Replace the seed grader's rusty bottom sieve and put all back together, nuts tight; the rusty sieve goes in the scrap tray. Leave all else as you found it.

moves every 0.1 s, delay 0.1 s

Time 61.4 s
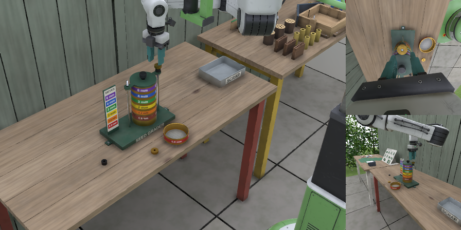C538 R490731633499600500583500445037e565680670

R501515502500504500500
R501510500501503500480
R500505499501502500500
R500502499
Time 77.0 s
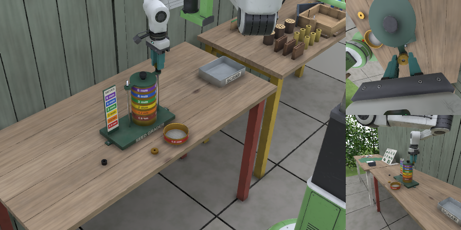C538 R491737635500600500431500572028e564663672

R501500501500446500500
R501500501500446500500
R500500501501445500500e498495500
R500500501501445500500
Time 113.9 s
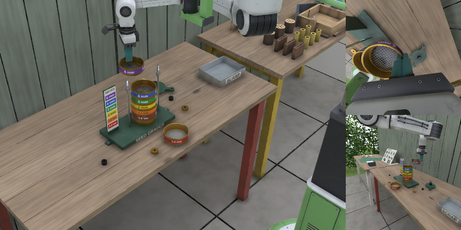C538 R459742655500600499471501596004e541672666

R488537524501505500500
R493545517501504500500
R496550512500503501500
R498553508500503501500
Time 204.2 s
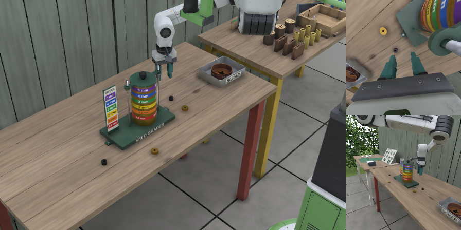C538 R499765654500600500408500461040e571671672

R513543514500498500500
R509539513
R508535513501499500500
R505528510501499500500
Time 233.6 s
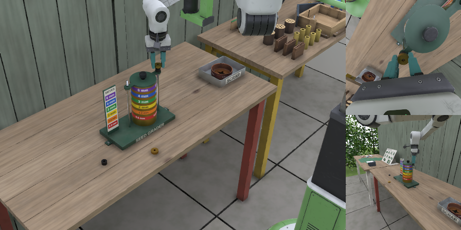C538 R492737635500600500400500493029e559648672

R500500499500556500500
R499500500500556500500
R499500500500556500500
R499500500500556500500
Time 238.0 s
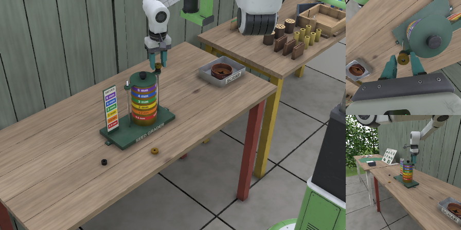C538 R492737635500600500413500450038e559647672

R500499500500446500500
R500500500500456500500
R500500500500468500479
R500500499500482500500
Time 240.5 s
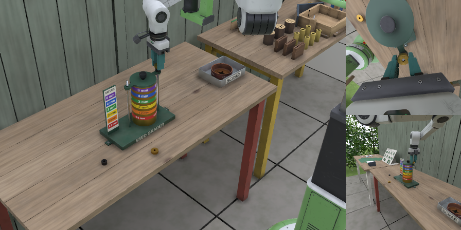C538 R492738635500600500453500588029e559649672

R499499500500556500500
R499499500500556500500
R499499500500556501500
R499499500500556501500
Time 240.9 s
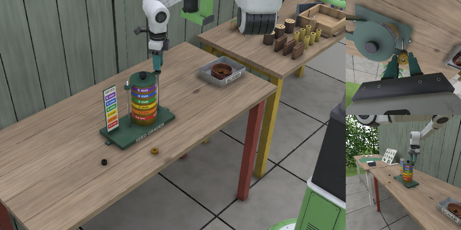C538 R492738635500600500534500594029e559650672

R499499500500556500500
R499499500500556500500
R499499500500556500500
R499499501500556500500
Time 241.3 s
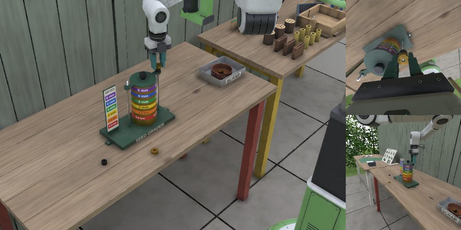C538 R492738635500600500593500537029e560651672

R499499501500556500500e501506500
R500499501500554500500
R500499501500544500500
R500499501500532500510
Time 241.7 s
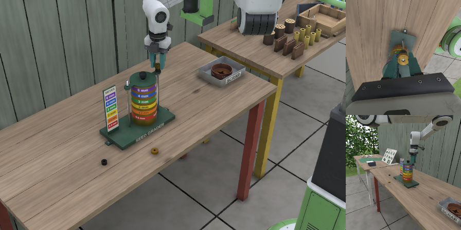C538 R491738635500600500591500459029e560653672

R500499500500518500509
hold
hold
hold
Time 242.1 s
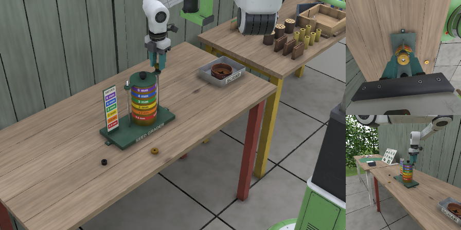C538 R491738635500600500580500440037e561654672

R500500500
R500500500500496500500
R500500500500477500500
R500500500500456500500
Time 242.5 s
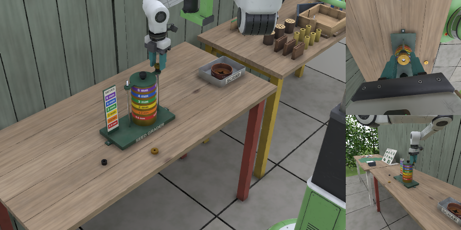C538 R491738635500600500584500445038e561653672

R500500500500446500500
R501500500500445500500
R501499500500444500500
R500499500500444500500
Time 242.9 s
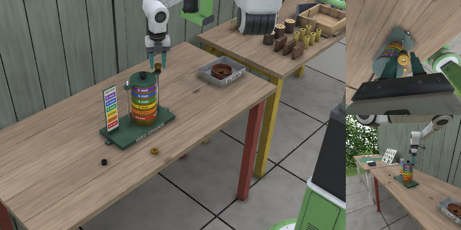C538 R492738635500600500598500521038e560652672

R500500500500444501500
R500500500500444501500
R500499500500445500500
R500499499500445500500
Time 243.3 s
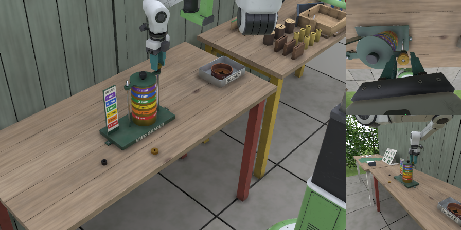C538 R491738635500600500549500587038e560651672

R500500499500444500500
R500500500500444500500
R500500500500444500500
R500500500500444500500
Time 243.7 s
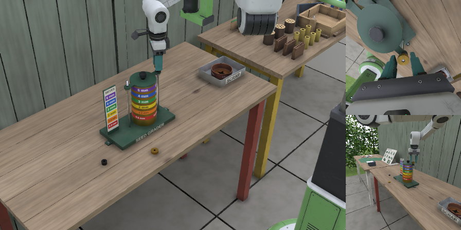C538 R491738635500600500469500595038e559649672

R500499500500444500500
R500499500500445500500
R501500499500445500500
R500500499500444500500
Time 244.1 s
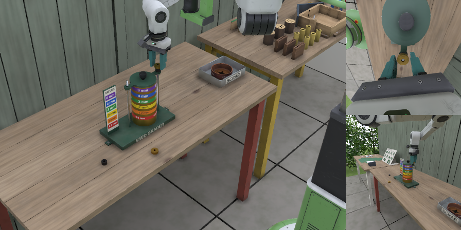C538 R491738635500600500409500541038e559648672

R500499500500444500500
R500499501500444500500
R500500500500444500500
R500500500500445500500
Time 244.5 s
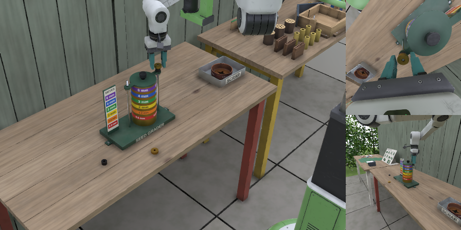C538 R491738635500600500409500459038e559647672

R500500500500445500500
R501499500500446500500
R500499500500456500500
R500500500500468500479
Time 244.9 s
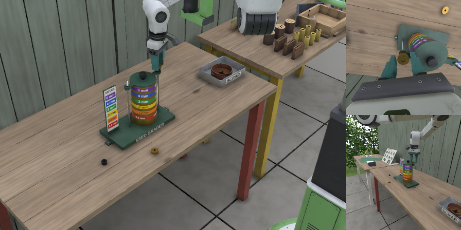C538 R491738635500600500466500406038e559647672

R500500500500482500500
R500500500500493500500
R500500500500498500500
hold
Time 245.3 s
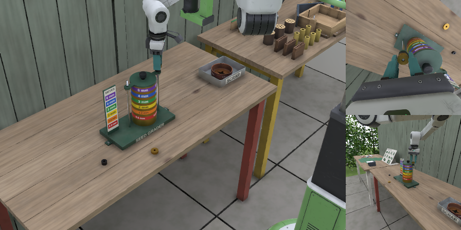C538 R491738635500600500489500401029e558647672

hold
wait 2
R500500500500524500500e500503500
R500500500500548500500
R500500500500557500500
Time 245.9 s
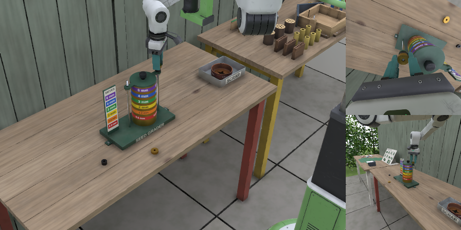C538 R491738635500600500465500406029e559647672

R500500500500558500500
R500500500500558500500
R500500499500558500500
R500500499500558500500
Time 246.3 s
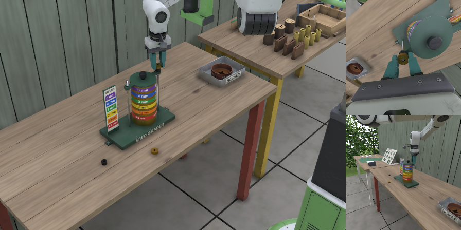C538 R491738635500600500406500466029e559648672

R500500499500558500500
R500500499500558500500
R500500499500558500500
R499500499499557500500
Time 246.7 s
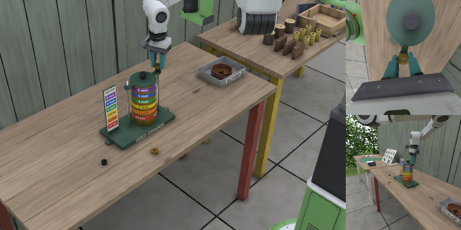C538 R492738635500600500413500550029e559648672

R499500499499557500500
R499500500500558500500e502505501
R499500500500558500500
R499500500500558500500
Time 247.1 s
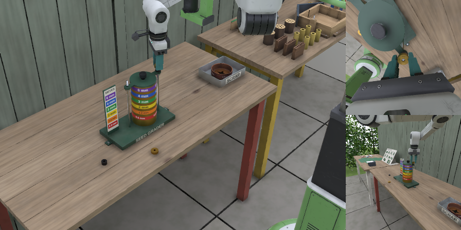C538 R492738635500600500481500598029e559649672

R499500500500558500500
R499500500500558500500
R499500500500558500500
R499500500500558500500
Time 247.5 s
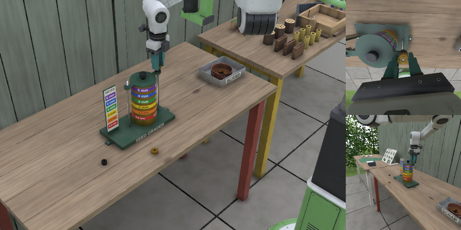C538 R492738635500600500563500578029e560651672

R499500500500557500500
R499500501500550500500
R499500501500541500500
R499500501500534500500
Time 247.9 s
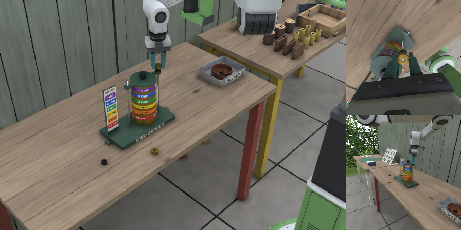C538 R492738635500600500599500511029e560652672

R500500501500530500500
R500500501500526500500
R500500501500524500500
R500500501500522500500
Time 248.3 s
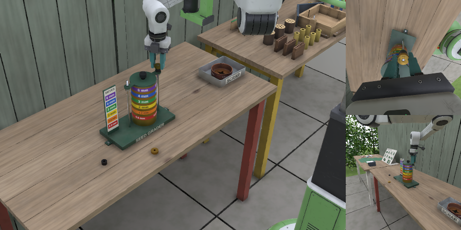C538 R492738635500600500595500469029e560653672

R500500501501519500500
R500500501501517500500
R500500501500514500500
R500500501500509500500
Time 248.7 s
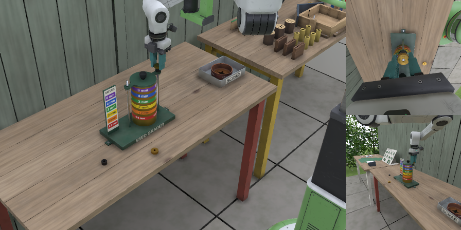C538 R491738635500600500583500444029e560653672

hold
hold
R500500501500500500510
R500500501500500500509
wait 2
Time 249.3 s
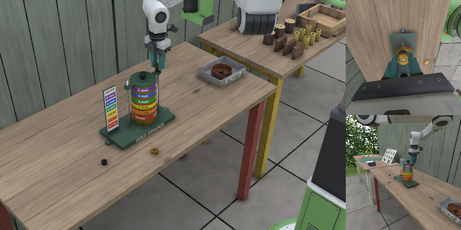C538 R491738635500600500580500440029e561653672

hold
hold
R500498499500499500500
R500490500500497500500
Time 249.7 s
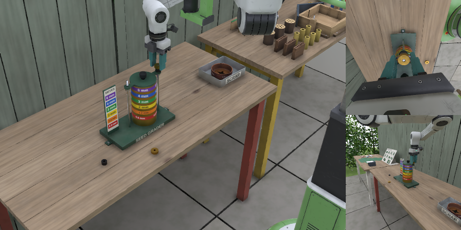C538 R491738635500600500580500440038e561653672

R500481499500494500500
R500480492500491500500
R499484481500489500500
R497492470500488500500
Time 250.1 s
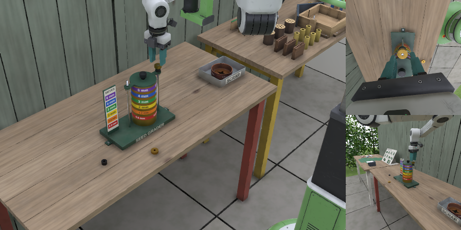C538 R491731633500600500586500448038e561649672

R496500462500487500500
R494508455500486500500
R493514451500485500500
R491520451500485500500
